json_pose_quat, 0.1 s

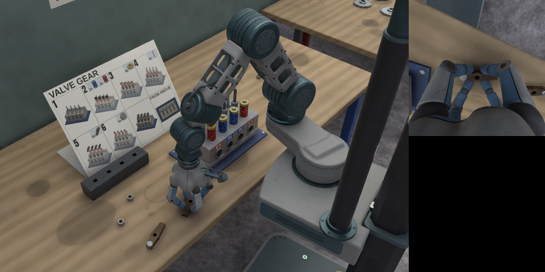R 336 246 19, 0 0 -100, 51 86 0, 29, tips 0 -23 157, 24 0 157, 0 25 157, -24 0 157. Base. Camera -172 883 996, 43 -61 -67, -82 -58 -1
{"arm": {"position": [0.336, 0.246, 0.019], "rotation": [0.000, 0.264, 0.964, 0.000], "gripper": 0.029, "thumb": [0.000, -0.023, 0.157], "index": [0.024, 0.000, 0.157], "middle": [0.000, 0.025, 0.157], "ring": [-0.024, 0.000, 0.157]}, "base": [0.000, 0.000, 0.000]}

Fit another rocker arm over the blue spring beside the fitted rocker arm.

{"arm": {"position": [0.337, 0.243, 0.038], "rotation": [0.000, 0.258, 0.966, 0.001], "gripper": 0.014, "thumb": [0.000, -0.017, 0.155], "index": [0.015, 0.000, 0.154], "middle": [0.000, 0.016, 0.154], "ring": [-0.014, 0.000, 0.153]}}
